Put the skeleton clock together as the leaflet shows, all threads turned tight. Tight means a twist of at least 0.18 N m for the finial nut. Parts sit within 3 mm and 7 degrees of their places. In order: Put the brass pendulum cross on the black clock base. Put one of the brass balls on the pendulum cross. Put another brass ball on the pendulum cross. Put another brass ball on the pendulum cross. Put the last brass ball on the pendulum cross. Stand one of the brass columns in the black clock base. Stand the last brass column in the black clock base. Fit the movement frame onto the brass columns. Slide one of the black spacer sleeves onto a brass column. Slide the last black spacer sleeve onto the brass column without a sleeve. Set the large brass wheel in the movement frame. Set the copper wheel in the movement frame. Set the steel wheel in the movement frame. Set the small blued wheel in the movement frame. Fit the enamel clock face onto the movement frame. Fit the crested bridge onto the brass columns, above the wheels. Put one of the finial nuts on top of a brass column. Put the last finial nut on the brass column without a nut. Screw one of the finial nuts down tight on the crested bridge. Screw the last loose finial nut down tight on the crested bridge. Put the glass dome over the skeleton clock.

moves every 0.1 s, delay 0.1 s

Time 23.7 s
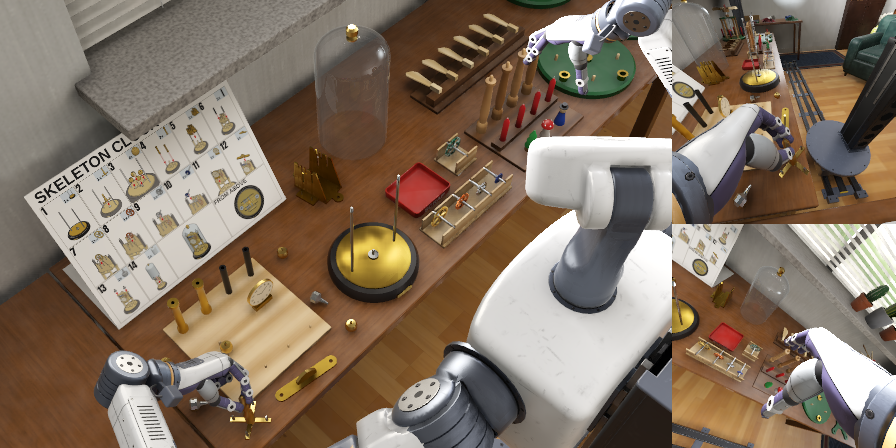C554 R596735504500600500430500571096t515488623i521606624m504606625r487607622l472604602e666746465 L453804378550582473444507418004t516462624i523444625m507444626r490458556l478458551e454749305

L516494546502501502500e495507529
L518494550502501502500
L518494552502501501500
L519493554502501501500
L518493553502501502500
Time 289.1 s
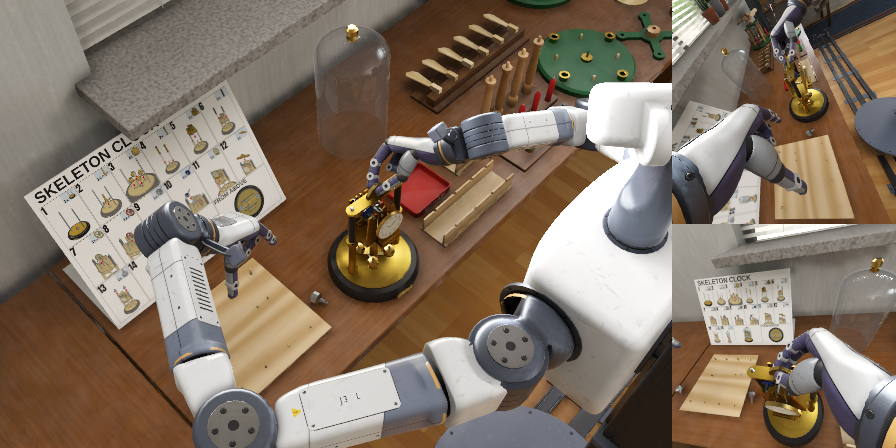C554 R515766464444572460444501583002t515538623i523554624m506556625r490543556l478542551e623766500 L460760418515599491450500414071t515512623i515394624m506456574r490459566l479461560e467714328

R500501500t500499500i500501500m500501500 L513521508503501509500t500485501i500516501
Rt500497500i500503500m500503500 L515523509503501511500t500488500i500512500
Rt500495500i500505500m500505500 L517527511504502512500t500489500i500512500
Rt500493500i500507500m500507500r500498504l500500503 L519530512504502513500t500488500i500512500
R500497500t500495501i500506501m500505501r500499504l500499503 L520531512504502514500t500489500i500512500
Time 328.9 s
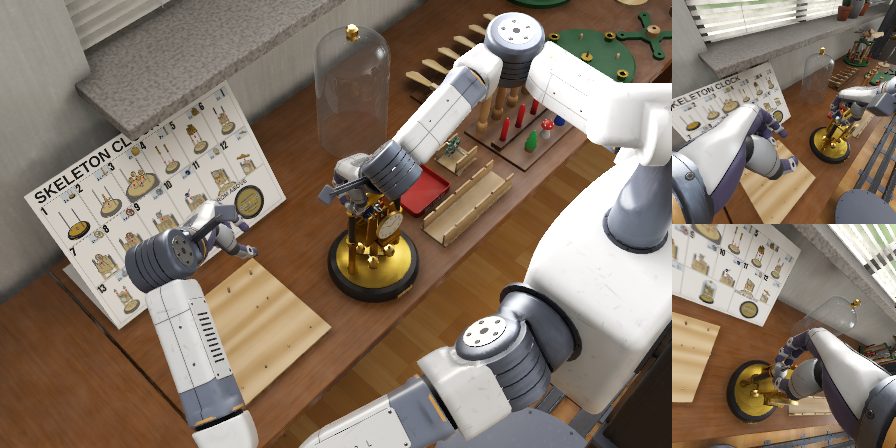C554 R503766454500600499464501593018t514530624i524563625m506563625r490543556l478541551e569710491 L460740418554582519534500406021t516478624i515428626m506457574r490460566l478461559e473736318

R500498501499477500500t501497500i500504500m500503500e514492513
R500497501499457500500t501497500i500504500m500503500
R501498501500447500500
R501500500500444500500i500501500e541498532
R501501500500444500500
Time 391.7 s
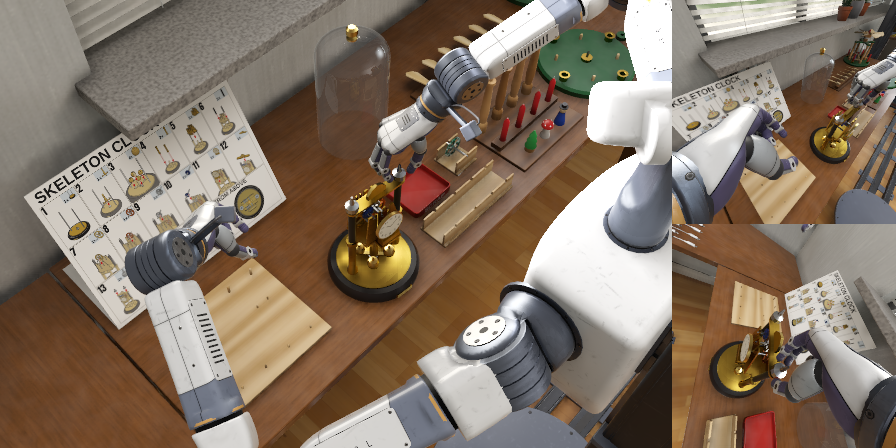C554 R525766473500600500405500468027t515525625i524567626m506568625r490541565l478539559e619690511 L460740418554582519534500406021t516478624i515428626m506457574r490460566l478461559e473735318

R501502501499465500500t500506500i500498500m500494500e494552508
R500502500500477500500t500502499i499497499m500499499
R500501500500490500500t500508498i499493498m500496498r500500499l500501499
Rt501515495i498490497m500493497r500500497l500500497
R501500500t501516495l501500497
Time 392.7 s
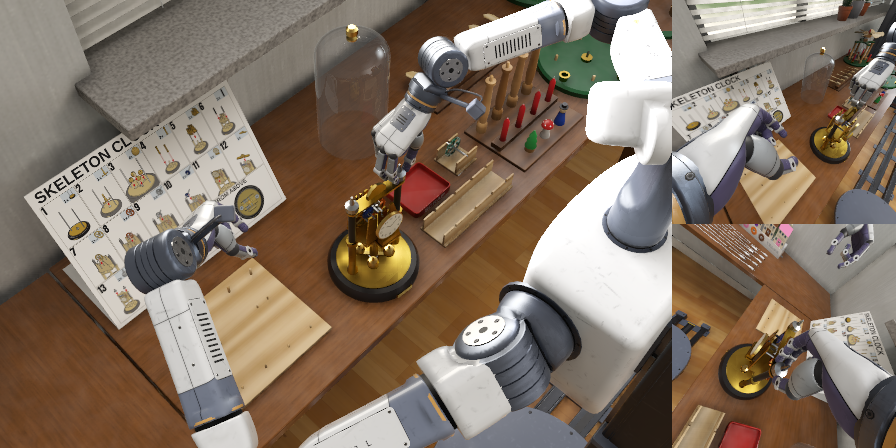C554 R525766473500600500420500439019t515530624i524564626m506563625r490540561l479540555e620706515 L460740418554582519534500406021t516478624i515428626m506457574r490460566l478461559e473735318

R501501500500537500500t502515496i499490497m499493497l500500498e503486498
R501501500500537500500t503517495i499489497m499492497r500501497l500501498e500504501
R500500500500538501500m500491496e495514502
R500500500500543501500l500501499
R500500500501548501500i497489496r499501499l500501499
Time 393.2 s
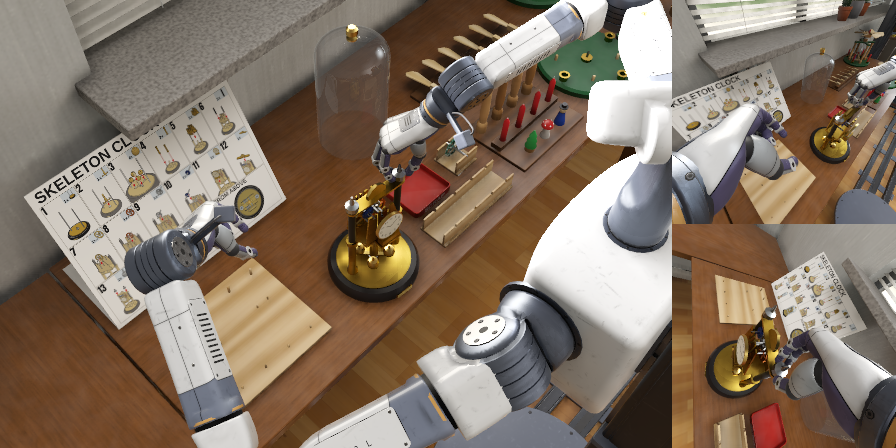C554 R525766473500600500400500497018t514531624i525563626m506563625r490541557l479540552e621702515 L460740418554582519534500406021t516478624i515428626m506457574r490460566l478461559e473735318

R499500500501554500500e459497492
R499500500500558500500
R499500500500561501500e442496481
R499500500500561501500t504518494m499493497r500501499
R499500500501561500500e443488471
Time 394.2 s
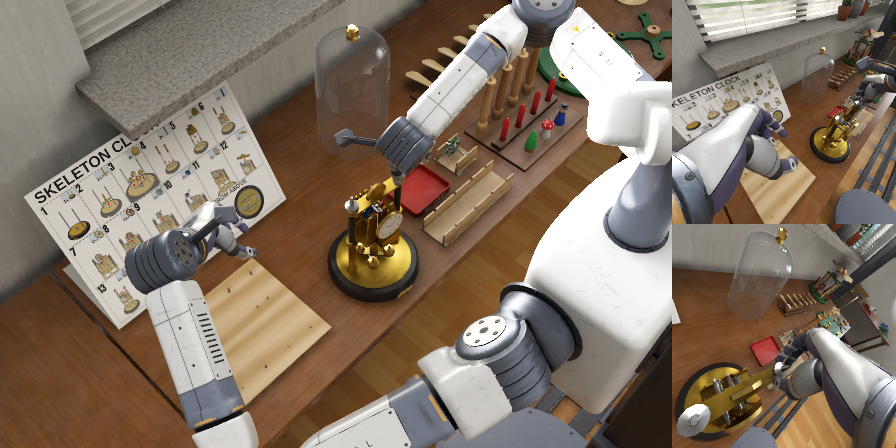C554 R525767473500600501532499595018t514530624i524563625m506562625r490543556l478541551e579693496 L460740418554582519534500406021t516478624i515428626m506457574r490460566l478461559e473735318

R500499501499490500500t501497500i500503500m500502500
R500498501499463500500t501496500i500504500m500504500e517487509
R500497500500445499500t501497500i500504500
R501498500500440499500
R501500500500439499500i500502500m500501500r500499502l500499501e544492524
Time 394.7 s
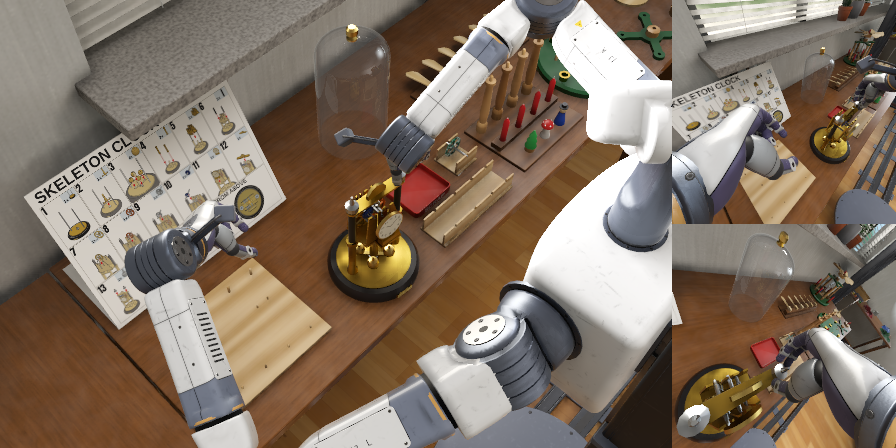C554 R525766473499600501511499599027t514525624i524567625m506566625r490543556l478541551e582687496 L460740418554582519534500406021t516478624i515428626m506457574r490460566l478461559e473735318

R501500500500439500500m500501500r500497503l501497503
R501500500500440500500r500498506l500498505e554500525
R501500500499440500500m501501500r500499504
R500500500499443500500t501500500l500500502e551505518
R500500501499448500500r500501504l501501503
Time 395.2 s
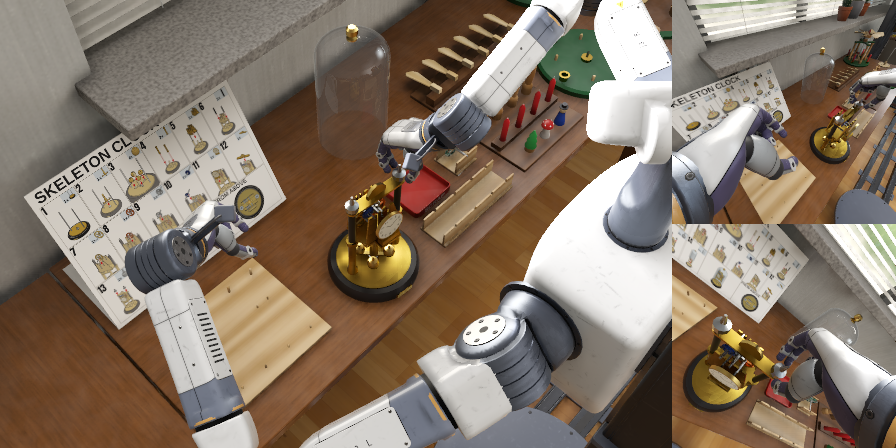C554 R525766473500600501420499560029t514524624i524569625m506568625r490540561l478539555e605686507 L460740418554582520534500406021t516478624i515428626m506457574r490460566l478461559e473735318

R500500501500453500500r500500504e528492503
R499500501499460500500r500501503l500500503
R499499501499465500500r500500502
R499499501499468500500e507511505
R499500501500468500500t500505500i500495500m500495500l501500501e507532512
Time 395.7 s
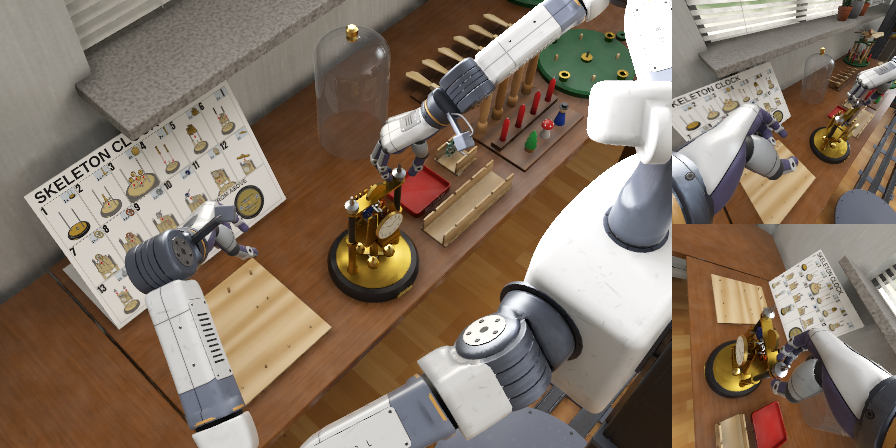C554 R526766473500600500401500488029t515524624i524569625m507568625r490541565l478539559e618685509 L460740418554582519534500406021t516478624i515428626m506457574r490460566l478461559e473735318

R499502502500465500500e506552516
R500503501500463500500i500494500m500495500e501560514
R500502501500465500500t500499500i500494500m499500500e494552508
R501501500500477500500t500504499i499496499m500498499r500500499l500500499
Rt501512497i499494498m500495498r500500497l500500498
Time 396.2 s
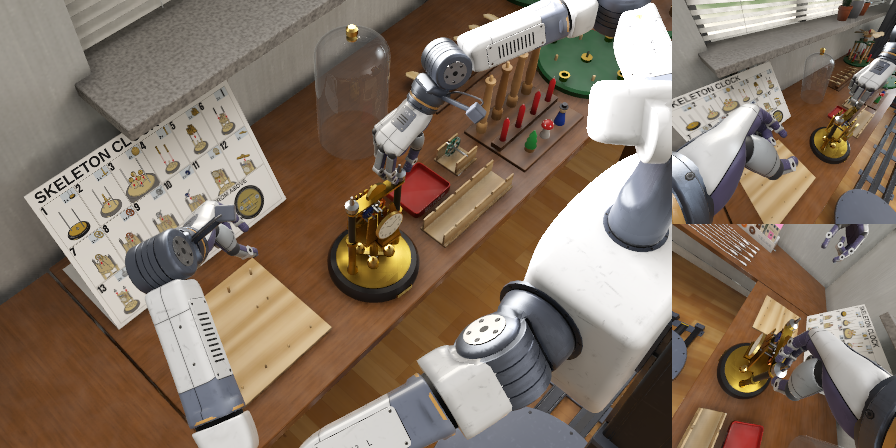C554 R525766473500600500423500436022t515528624i524565626m506564625r490540566l479539560e619706515 L460740418554582519534500406021t516478624i515428626m506457574r490460566l478461559e473735318

R501500500t501518495i498491497m500491497l500500497
Ri498490497r500500497
Rt501517495i498489497m499491497r500500497l501501497
R500500500500509500500r500500497
R500501500500523500500r500500497l501501498e508482499
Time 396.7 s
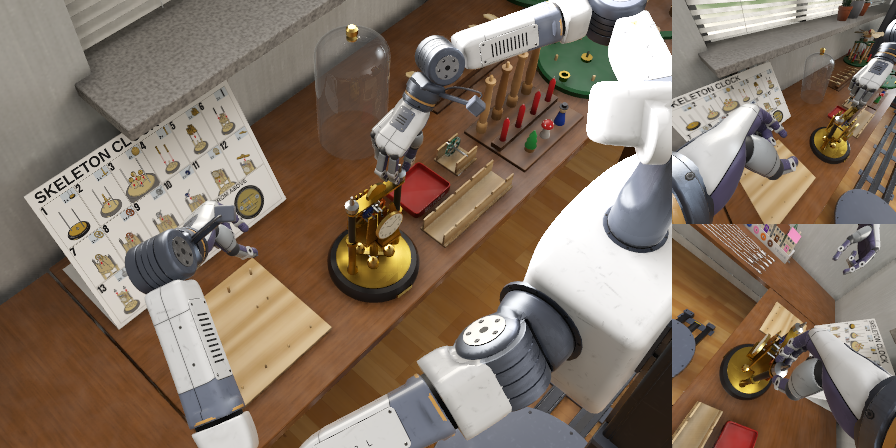C554 R525766473500600500429500430018t515530624i524564626m506563625r490540562l479540556e618709515 L460740418554582519534500406021t516478624i515428626m506457574r490460566l478461559e473735318

R501501501500533500500r500500497l500500498
R501500500500537500500
R501501500500537500500r500501497l500500498
R500501500500537501500e498493498
R500501500500538501500
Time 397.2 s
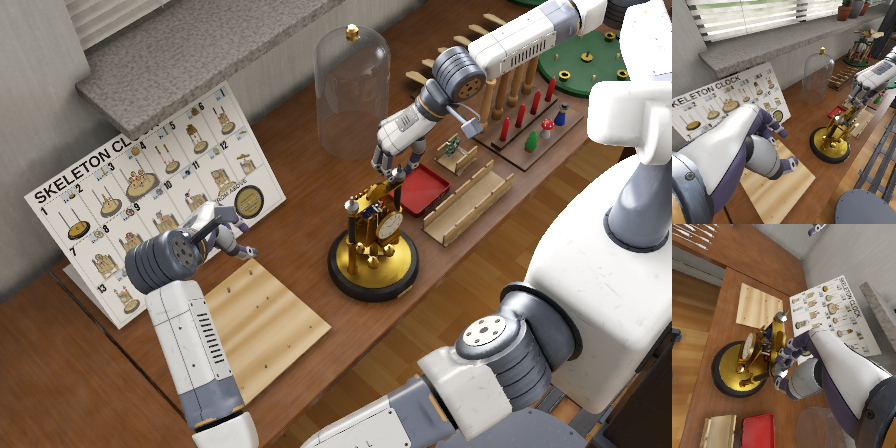C554 R525766473500600500404500473018t514531624i524564626m505563625r490541558l479540553e621699514 L460740418554582519534500406021t516478624i515428626m506457574r490460566l478461559e473735318

R500501500500543501500r499501499l500501499
R500500500500546500500
R499500500500551500500
R499501500500557500500t503517494r500501499e449499487
R499501500500560501500
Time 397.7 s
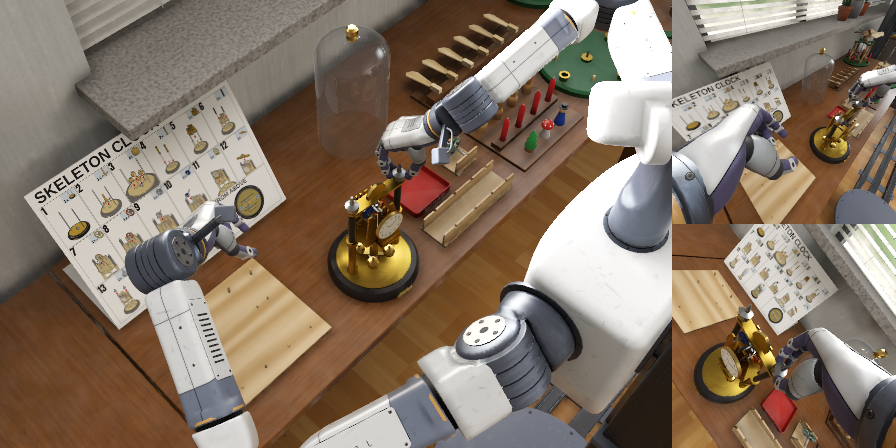C554 R525766473500600500410500543018t514530624i524563626m505563625r490542556l478541551e612699513 L460740418554582519534500406021t516478624i515428626m506457574r490460566l478461559e473735318

R499500500500561500500e442499477
R499501500500561500500e445494473
R499501500500561499500e449478466
R499500500500561500500e456476465
R500500501500561500500t503517495i499492497e463485468
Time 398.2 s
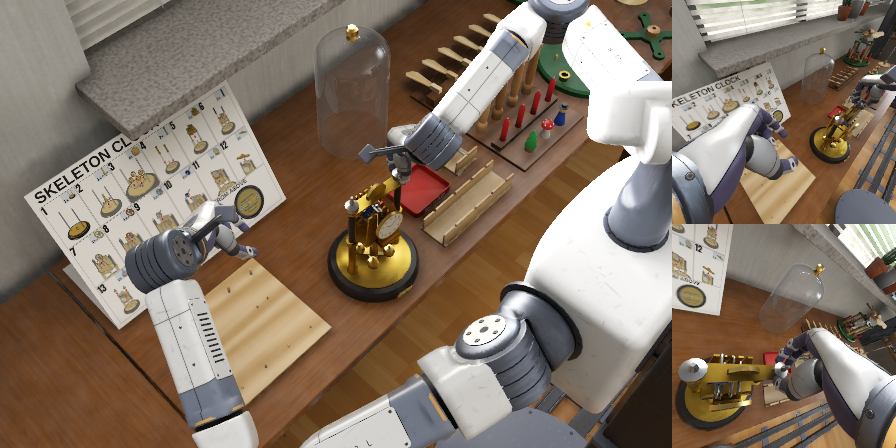C554 R525767473499600501490499599018t514530624i524563626m505562625r490543556l478541551e586696502 L460740418554582519534500406021t516478624i515428626m506457574r490460566l478461559e473735318

R500501501500547500500t502508498i499496499m500497499e476491478
R499500501499525499500t500499500i500501500m500501500
R500499501499493500500t500498500i500503500m500502500
R500498501499465500500t501496500i500505500m500504500e516488508
R500498500500446500500m500504500
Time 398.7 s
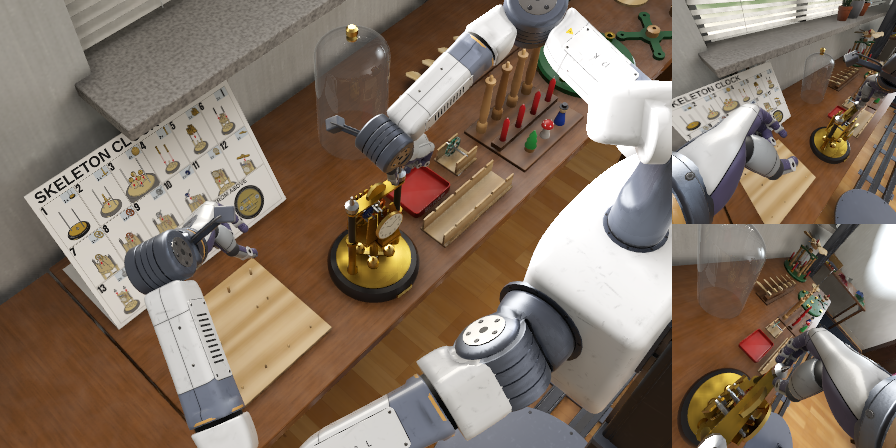C554 R525766473500600502545498589022t513527624i524564626m505564625r490543556l478541551e577691493 L460740418554582519534500406021t516478624i515428626m506457574r490460566l478461559e473735318

R501498500500440499500t500498500
R501500499500440499500i500502500r500500501e542491523
R501500500500439499500t501500500m500501500r500498503l500499504
R500500500500439499500m501501500r500498506l500499503e553500525
R501499501500440500500r500499504l501497504e557504524
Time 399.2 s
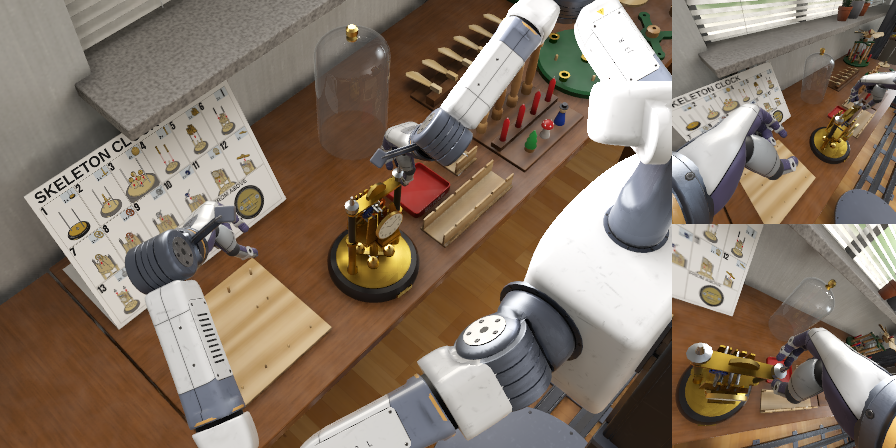C554 R525766473500600501452499588029t514524624i524569626m505568625r490542557l478541552e594686502 L460740418554582520534500406021t516478624i515428626m506457574r490460566l478461559e473735318

R501500501499443500500l501499504
R501500500499448500500r500500502l501499504e542503512
R499500500499452500500l500501503e530493504
R499499501499459500500r500500502l500500502
R498500501499464500500r500500502
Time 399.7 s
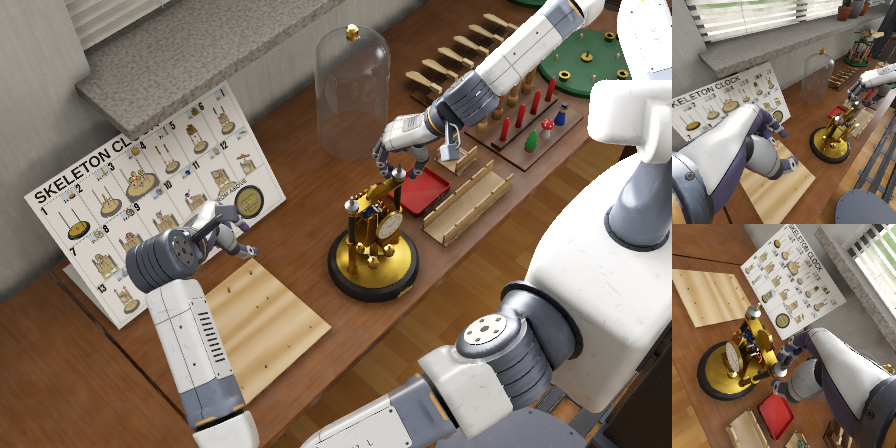C554 R526766473500600501401500514029t515525624i524569626m506568625r490541563l479539558e616686510 L460740418554582519534500406021t516478624i515428626m506457574r490460566l478461559e473735318

R498500501500468500500r500500502e506508504
R498500502500468500500t500504501i500494500m500495500r500500502e507529511
R500501502500466500500e507550516
R501502501500463500500t500504500i500493500m500495500e503560515
R501502501499464500500t500506500m500495500e495555509
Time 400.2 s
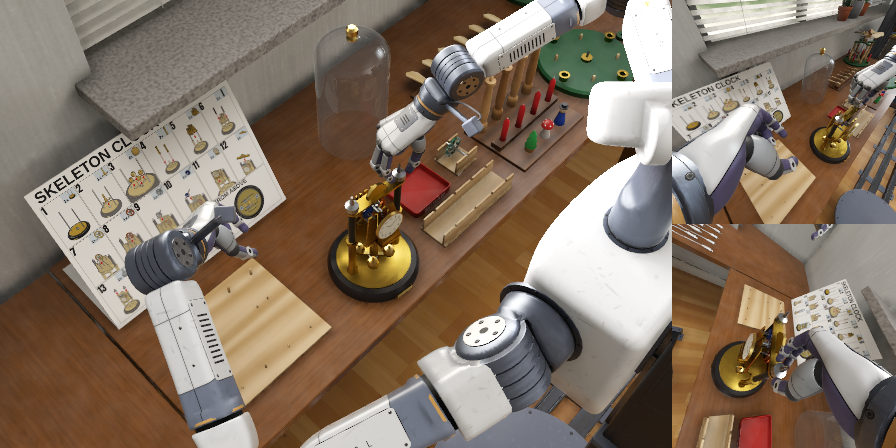C554 R525766473500600501409500458023t515527625i524565626m506565625r490540565l478539559e620695513 L460740418554582519534500406021t516478624i515428626m506457574r490460566l478461559e473735318

R500502500499475500500t500501500m500499500
Rt500507498i499494498m500497498
Rt501514495i498491497m500494497r500500497l501500497
Rt501520493i498489496m500492496
Rt502519494r500500497
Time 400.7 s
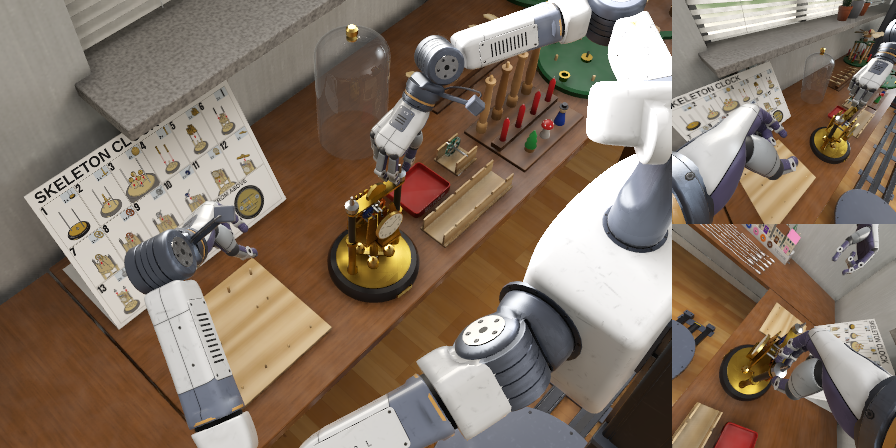C554 R525766473500600499429499430019t515529624i524563626m506563625r490540565l479539559e618709515 L460740418554582519534500406021t516478624i515428626m506457574r490460566l478461559e473735318

R501500500501507500500r500500497l501501497
R501501500501521500500e508481499
R501501500501533500500r500500497l500500498
R501500500500537500500r500501497l500500498
R501501500500537500500e504486498
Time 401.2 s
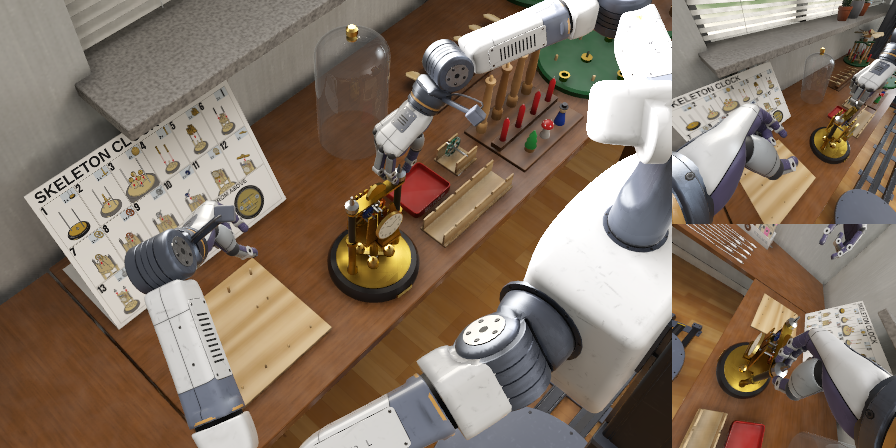C554 R525766473500600501414500449018t514530624i524563626m507563625r490540560l479540554e620703515 L460740418554582519534500406021t516478624i515428626m506457574r490460566l478461559e473735318

R501501500500537500500e501504501
R501501500500538501500t504517495r499501498l500501498e497512502
R500501500500543501500
R500500500500548501500
R500500500500553500500r500501499l500501499
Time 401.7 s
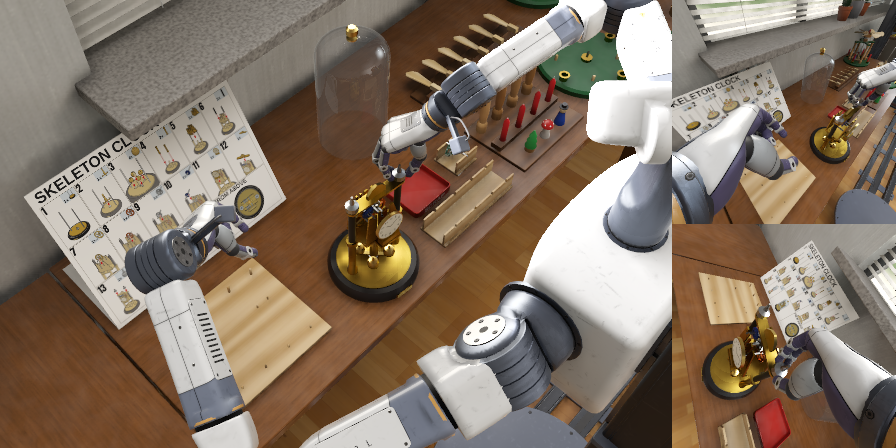C554 R525767473500600500401500510018t514530624i525563626m507563625r490542557l479541552e619702514 L460740418554582519534500406021t516478624i515428626m506457574r490460566l479461559e473735318

R499501500500557500500
R499500500501560500500e442497482
R499500500501562500500
R499501500501561500500e443488472
R499501500500561500500e448474466
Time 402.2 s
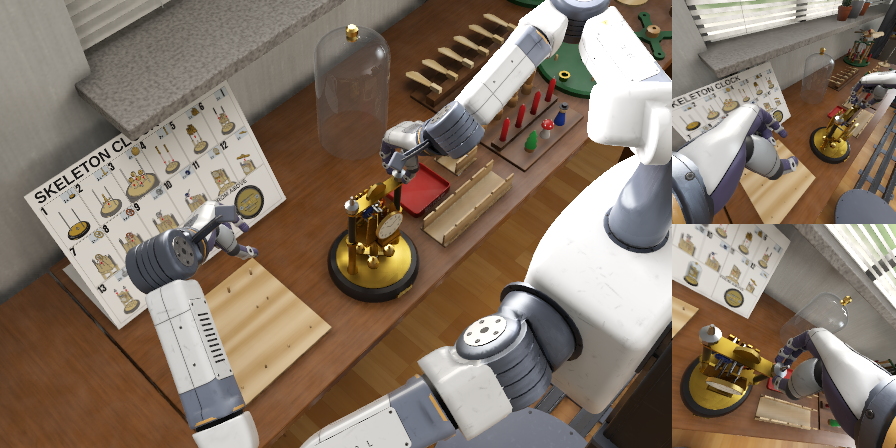C554 R525767473499600501451499587018t515530624i524563626m507562624r490543556l478542551e597703508 L460740418554582519534500406021t516478624i515428626m506457574r490460566l478461559e473735318

R499500500500561500500t504518494m499493498e456470465
R499501500500562500500e463476466
R499501501500547500500t502509498i499495499m500497499e475483474
R499500501500524500500t500499500i500501500m501500500
R500499501499493500500t500497500i500502500m501502500
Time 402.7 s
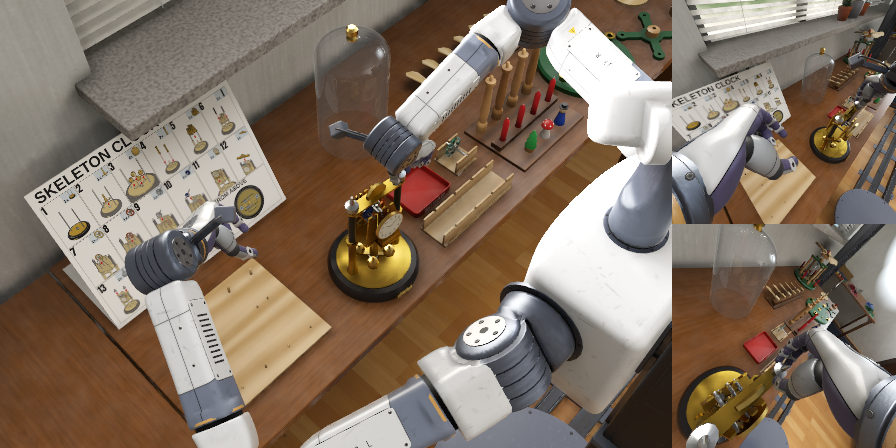C554 R525767473499600502544498590018t515530624i524563626m506563625r490543556l478542551e577692494 L460740418554582519534500406021t516478624i515428626m506457574r490460566l479461559e473735318

R500498501499465499500t501496500i500504500m500504500
R500498501500446499500i500504500m500504500e526484514
R500499500500440499500t500498500
R501499499500440500500m500501500e542489522
R501500500500439500500i500502500r500498502l500499501
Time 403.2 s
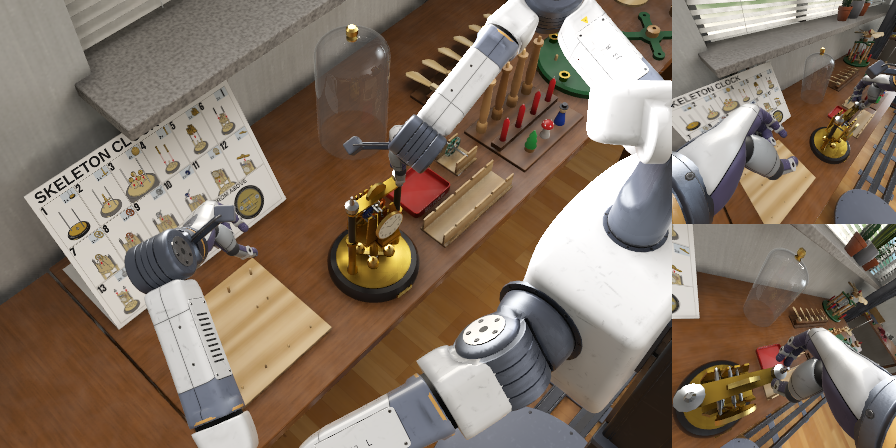C554 R525766473500600502492498600028t515525624i524568626m507567625r490543556l478542551e585687498 L460740418554582519534500406021t516478624i515428626m506457574r490460566l478461559e473735318

R501500501500439500500m500501500r500498506l501498505e554500525
R500500501500440499500i499501500r500500505l500499504
R500499500500443499500i499500500r500500503l501498504e551505519
R500500500499448500500t500501500r500500502l501499504e542503512
R500500500499452500500r500500502l501500504e530493504
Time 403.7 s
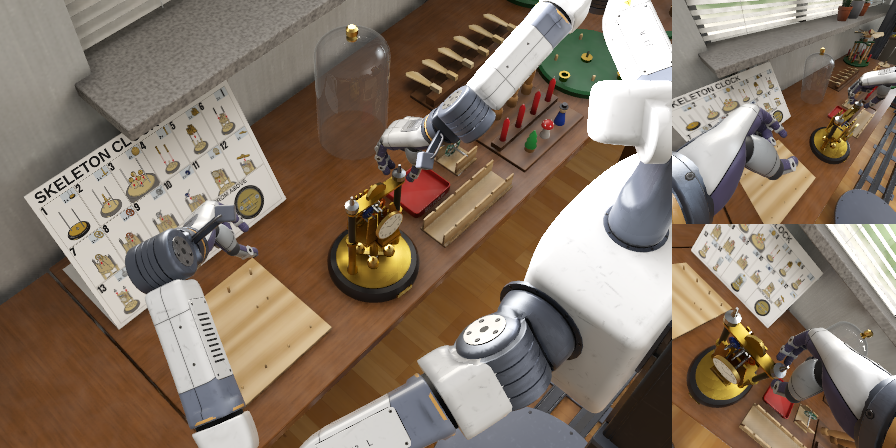C554 R525766473500600502411500546030t515524624i524569626m507568625r490541561l478540555e609687508 L460740418554582519534500406021t516478624i515428626m506457574r490460566l479461559e473735318

R500500501499459500500r500500502
R499499501499465500500r500500502
R499500501499469500500r500500502l500500501
R498500501500469500500t500505500i500494500m500495500r500499502e508527511
R499501502500466500500e507550516
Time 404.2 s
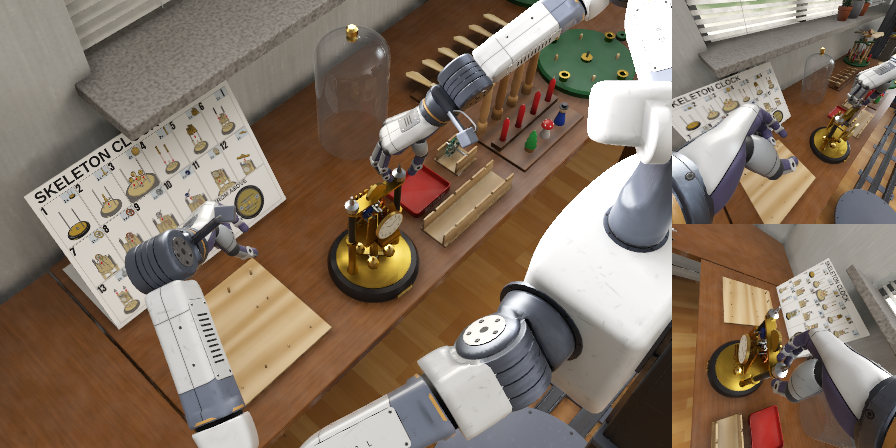C554 R525766473500600500402500480029t515525624i524569626m507569625r490541564l479539559e618685510 L460740418554582519534500406021t516478624i515428626m506457574r490460566l478461559e473735318

R500502502500463500500t500505500i500494500m500495500e504562516
R500502501499463500500t500499500i500494500m500495500e497556510
R501502500499474500500t500505498i499495498m499498499l500500499
Rt501513496i499492497m499496498r500500497l500500497
R501501500501497500500t502520494i498490496m500494497l501500497
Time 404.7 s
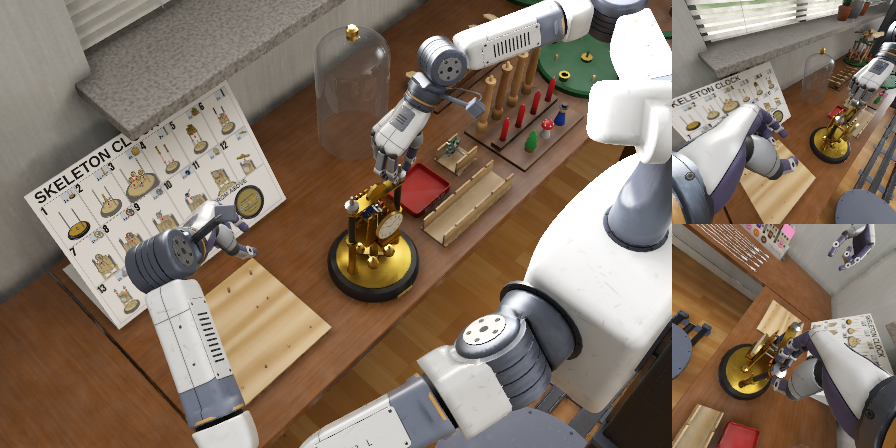C554 R525766473500600499427499431020t515528624i524564626m506563625r490540566l479539560e618708515 L460740418554582519534500406021t516478624i515428626m506457574r490460566l479461559e473735318

Rt502518495r500500497
Ri498489497m500493498r500500497l501501498
R501501500500507500500m500493497l501500498
R501501500500520500500r500500497l500500498e508483499
R501501500501532500500r500500497l500500498
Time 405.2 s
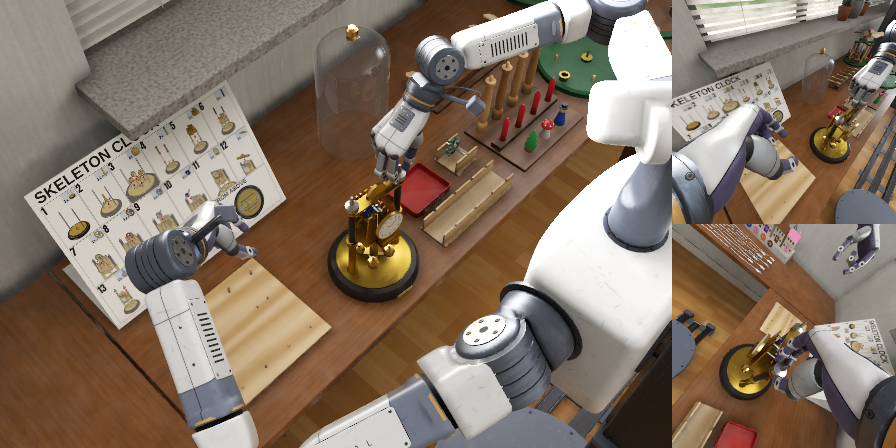C554 R525766473500600500427500431018t515530624i524564626m506563625r490540561l479540555e618708515 L460740418554582519534500406021t516478624i515428626m506457574r490460566l478461559e473735318

R501501500501537500500
R501501500500538500500r500501498l500501498e505484498
R501501500499537500500e502503501
R500501500500537500500e495514502
R500501500500542501500r500501499l500501499
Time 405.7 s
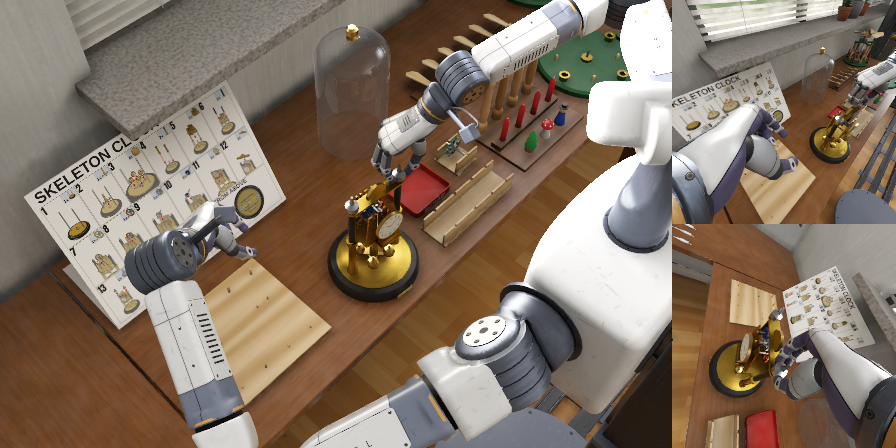C554 R525767473500600500402500482018t514531624i524564626m506563625r490541558l479541552e621700514 L460740418554582519534500406021t516478624i515428626m506457574r490460566l479461559e473735318

R500501500501547501500
R500501500501553501500
R499501500500557500500r499501499l500501499e449497487
R499501500500561500500
R499501500501562500500e440498478
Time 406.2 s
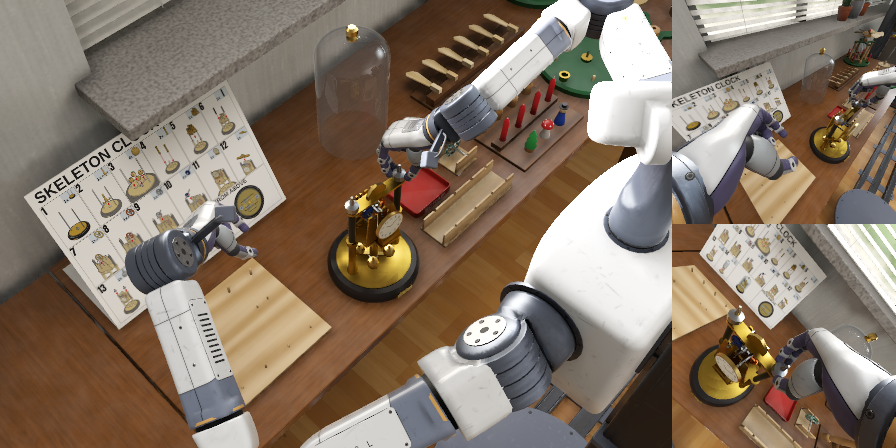C554 R525767473499600500419499558018t514530624i524564626m507563625r490542557l478542551e609703513 L460740418554582519534500406021t516478624i515428626m506457574r490460566l478461559e473735318

R499501500501561500500e443492473
R499501500501561500500e448476467
R499501501501562500500e454473465
R499501501501562499500e462476466
R499501501500550499500t502509498i499495499m500497499e474480473
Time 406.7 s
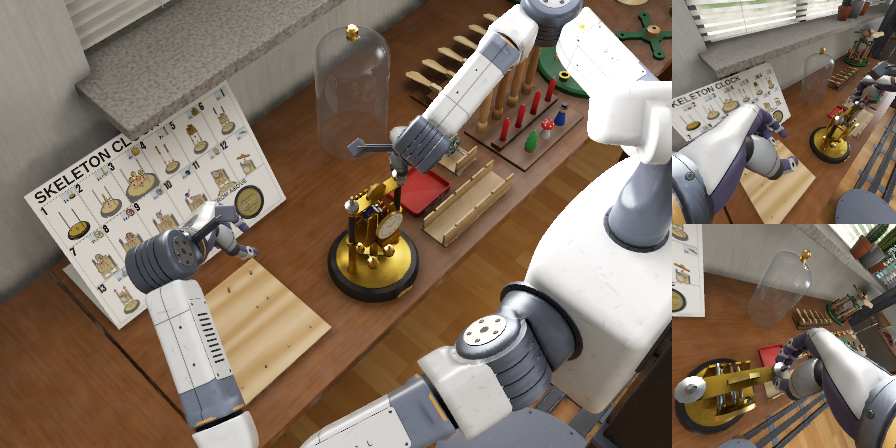C554 R525767473499600501508499600018t514530624i524563626m507563624r490542556l478542551e583696500 L460740418554582519534500406021t516478624i515428626m506457574r490460566l479461559e473735318

R499500501500527500500t500501500i500501500m500500501
R500500501500496500500t500498500i500502500m500502500
R500499501500467500500t501496500i500504500m500504500
R501498501500448499500i500504500e526485514
R501498500500441499500m500502500
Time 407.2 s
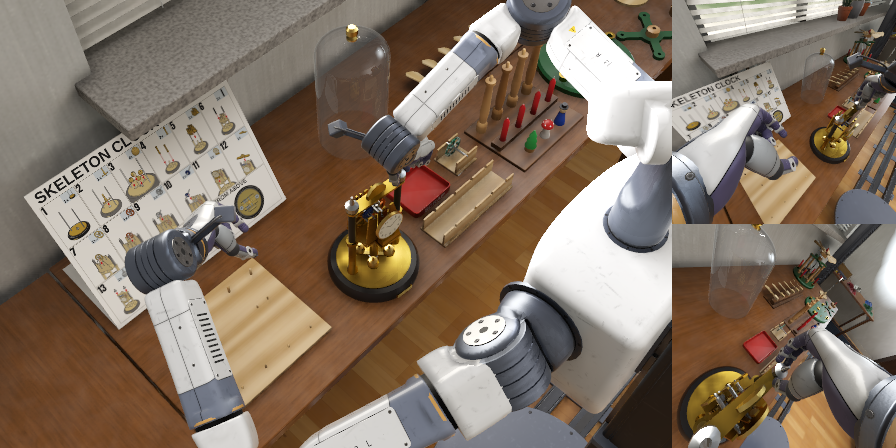C554 R525767473499600501533499594024t514527624i524565626m507565625r490542556l478542551e578690494 L460740418554582519534500406021t516478624i515428626m506457574r490460566l478461559e473735318

R501499500500439499500e542489523
R500499500500440500500i500502500r500499502l500499501
R500499500500439500500t501500500i500501500m500501500r501497503l501498504e554499526
R501500500500439500500r500499506l500499503
R501500500500442500500r500500504l501498505e553505519
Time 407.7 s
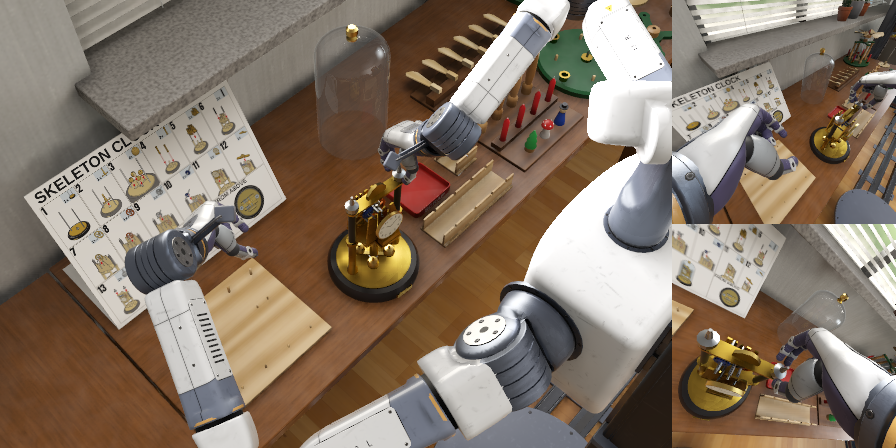C554 R525766473500600501437499578028t514525624i524569626m507568625r490541558l478541552e599686505 L460740418554582520534500406021t516478624i515428626m506457574r490460566l478461559e473735318

R501500501500448500500r500499503l500500503
R500500501499452500500r500500502l500500503e530493504
R499500501499458500500r500500502l500500502
R498499501499464500500r500500502
R499500501500468500500r500500502
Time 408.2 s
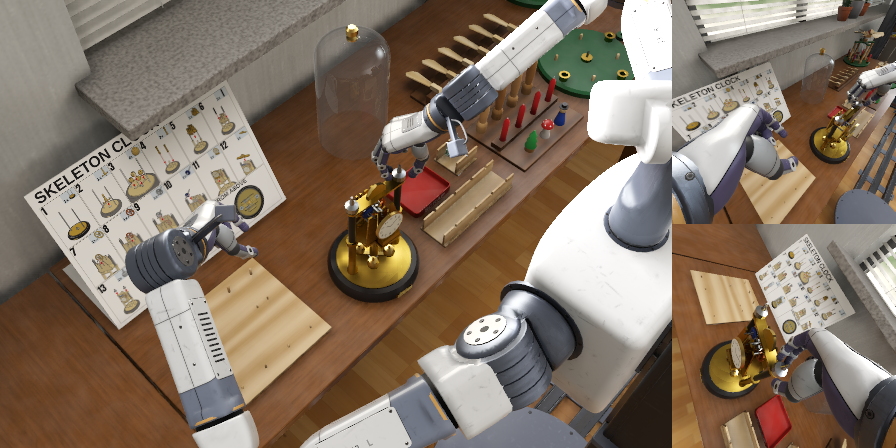C554 R526766473500600501400500502029t515525624i524569626m507568625r490540563l478540558e617685509 L460740418554582519534500406021t516478624i515428626m506457574r490460566l478461559e473735318

R499500502500469500500t500505500i500493499m500496500r500500502l501499501e508525510
R499501501500467500500e507548516
R500502501500464500500m500496500e504561516
R500502501500463500500t500499500i499500500m500496500e495558510
R500502501499473500500t500502500i499499500m499500500
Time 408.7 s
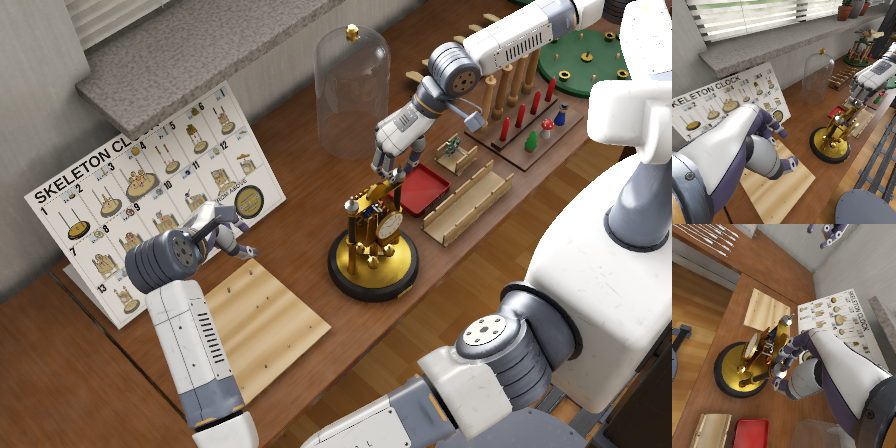C554 R525766473500600501414500449021t515528625i524564625m507565625r490540566l479539559e620699514 L460740418554582519534500406021t516478624i515428626m506457574r490460566l478461559e473735318

R500502500499486500500t501509498i499495499m500498499r500501499l500500499
R501501499500496500500t502516496i499491498m500494498r500500497l500500497
Rt501513496i499493498m500495498
Rt501514496i499492498m500494498r500500497l501500497
R500500500500506500500t502518494i498489497m500491497r500500497
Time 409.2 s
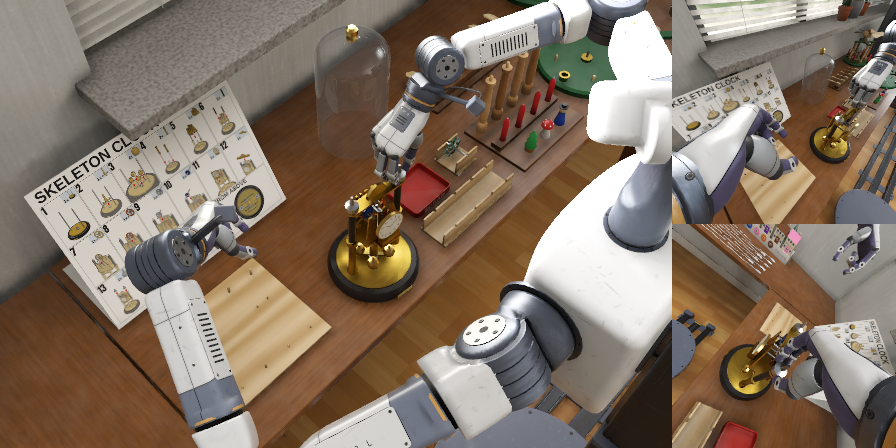C554 R525767473500600500429499430019t515530624i524564626m506564625r490540564l479539557e618709515 L460740418554582519534500406021t516478624i515428626m506457574r490460566l478461559e473735318

R501500500501519500500t503524491i498486495m499488495r500500497l501501498e507484499
R501500500501531500500t503523492i498487496m499490496r500500497l500501498
R501500500500537500500t503517495i499490497m500493497r500500497l500500498
R500500500500538501500t503519494i498489497m500491497l500500498
R500500500500537500500t504521493i498487496m500490496r500501498l500501498e500492499
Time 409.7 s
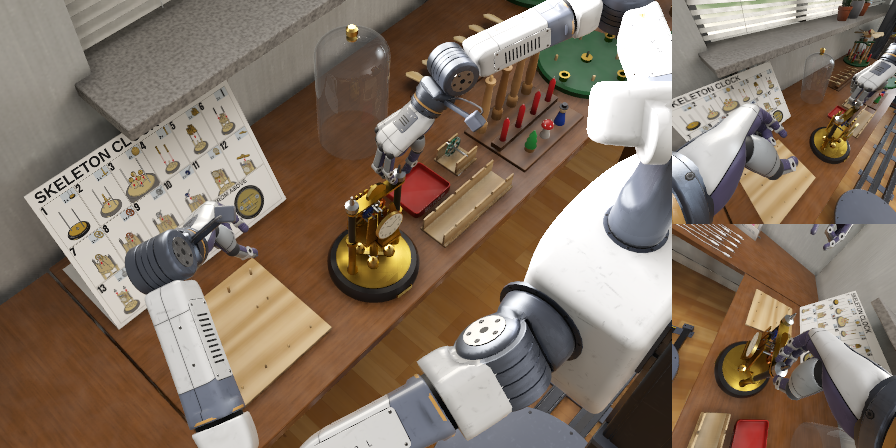C554 R525767473500600500409500458018t514531624i524564625m506563625r490540559l479540554e621702514 L460740418554582519534500406021t516478624i515428626m506457574r490460566l478461559e473735318

R500500499500538500500t504524491i497486495m500489495
R500500500500541501500t503517495i498489497m500492497l500501499
R500500500500543501500t504519494r499501499l500501499
R499500500500539501500t504522493i498487496m499490496
R499500500500534500500t503517495i498490497m499493497r500501499e473497494
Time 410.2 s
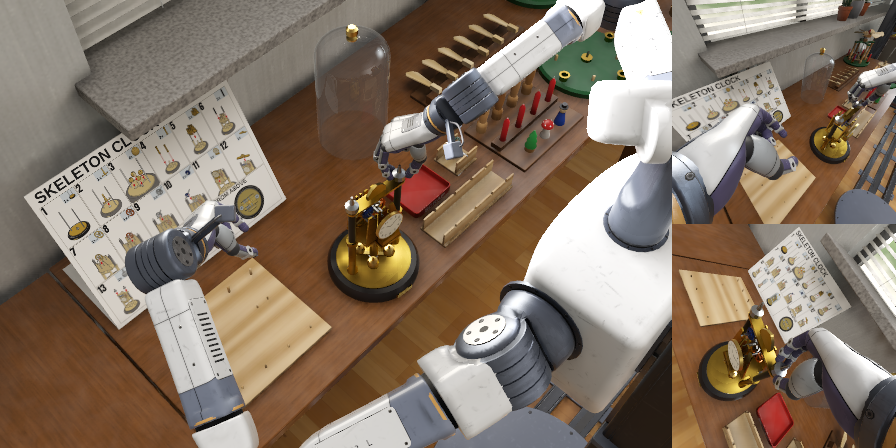C554 R525767473499600500403499522018t514531624i524564626m506563625r490541557l478541551e617700514 L460740418554582519534500406021t516478624i515428626m506457574r490460566l478461559e473735318

R499500500500531500500t504518494i498489496m500492496r500502499
R499500500500530500500t505521493i498488496m500491496
R499500500500530500500t505519494i498490497m500493497
R499500500500529500500t505522493i497489497m500492497e471497490
R499500500500529500500t506524491i497488496m500491496
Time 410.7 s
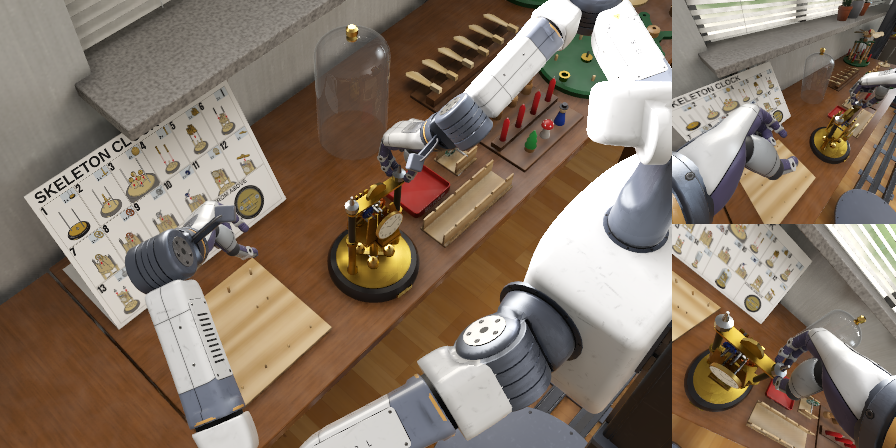C554 R525767473499600501428499569018t514530624i525563625m506562625r490543556l478542551e604700511 L460740418554582519534500406021t516478624i515428626m506457574r490460566l478461559e473735318

R499500500500529500500t506525491i497487496m500490496
R499500500500530500500i498487495
R499500500500528500500e475502488
R499500500500522500500
R499500500500515500500
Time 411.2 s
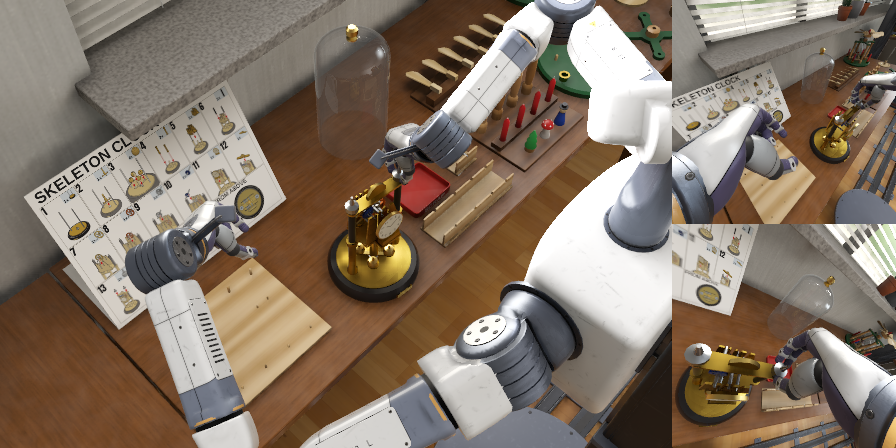C554 R525767473499600501469498595017t512530624i525563625m507562625r490543556l478542551e591700505 L460740418554582519534500406021t516478624i515428626m506457574r490460566l478461559e473735318

R500500501500511500500t509525491e492495494
R500500500500500500500e500500500
R500500500
hold
Rt510525490m499489495
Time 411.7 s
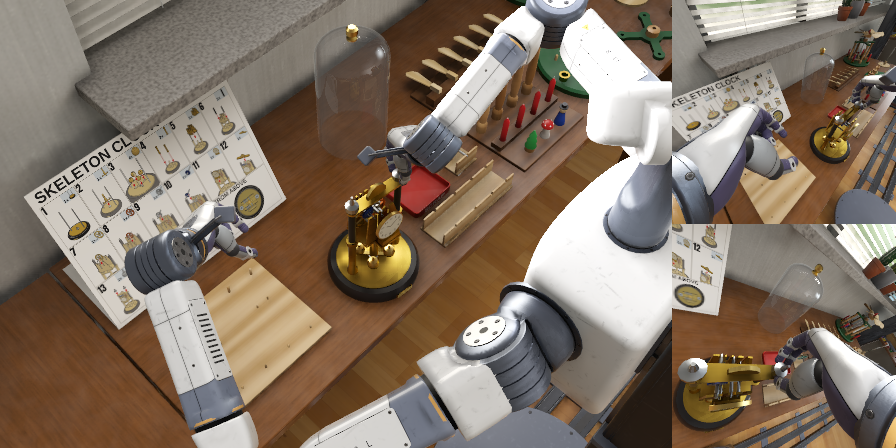C554 R525767473499600502479498598017t512530624i525563625m507563625r490543556l478542551e588700504 L460740418554582519534500406021t516478624i515428626m506457574r490460566l478461559e473735318

hold
Rt509524491m499490495
R499500501t504512497i498494498m500495498
R499500501500500500500t499500500i500501500m501500500
R499499501500488500500t500498500i500502500m500502500
R499498501500470500500t501496500i500504500m500504500
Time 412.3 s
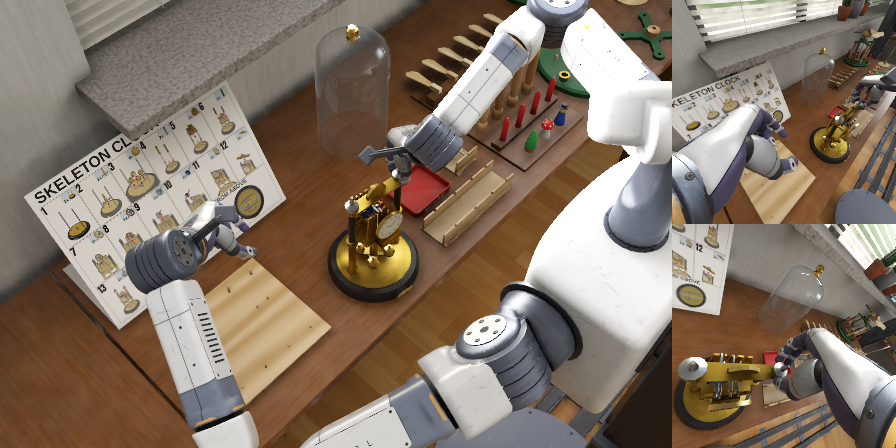C554 R525767473499600502479498598019t512529624i525564625m507563625r490543556l478542551e588700504 L460740418554582519534500406021t516478624i515428626m506457574r490460566l479461559e473735318

R500498501500456500500t502496500i500505500m500505500r500499502l500499502e539495517
R501499501500452500500t502497500m500504500r500499504l500499503
R502501500500451500500i499502500r500497505l501497504
R501503500500451499500t501500500i499500500r500499506l501499505e547504515
R500502500500462500500
